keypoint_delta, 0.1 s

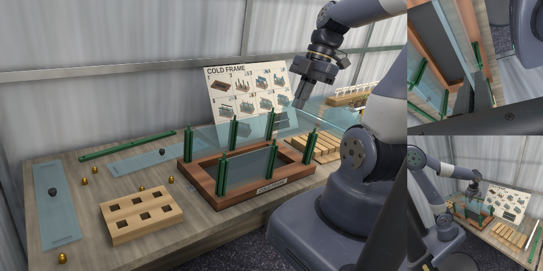R 272 251 701, -25 96 -15, 52 0 -85, 3. Base. Camera 504, 3 46 89, 100 -6 0

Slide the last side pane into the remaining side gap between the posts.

R500513500502500496497500503 B500500500
